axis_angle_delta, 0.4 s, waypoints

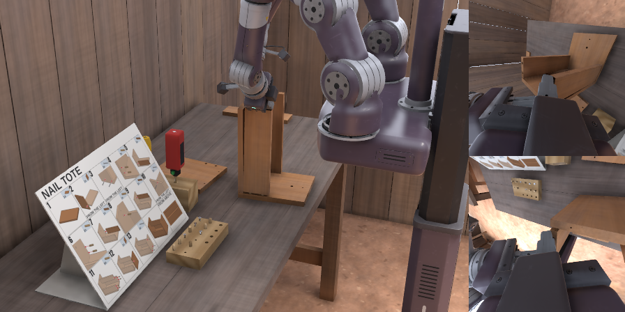R 380 -90 1056, -12 50 -86, 21 -83 -51, 0. L 332 -98 1055, 0 -78 -63, 1 63 -78, 0. Base. Camera -186 1461 1663, 33 -84 -42, -93 -37 0

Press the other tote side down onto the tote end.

right position: 0.5 0.0 -1.4; rotation: -0.91 0.41 -0.02 1.0
left position: 0.6 -0.1 -1.3; rotation: 0.97 0.23 0.06 1.8
base: 0.0 0.0 0.0
